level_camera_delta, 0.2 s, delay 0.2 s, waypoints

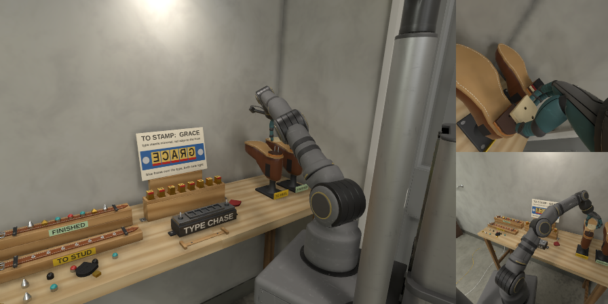R 220 257 1212, 0 100 0, 76 0 65, 46, tips 13 10 104, 18 69 105, 3 69 105. Base. Camera 527, 0 26 97, 100 -2 0

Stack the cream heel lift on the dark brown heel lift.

R500512500500500500486t501520496i499487498m500492499 B500500500
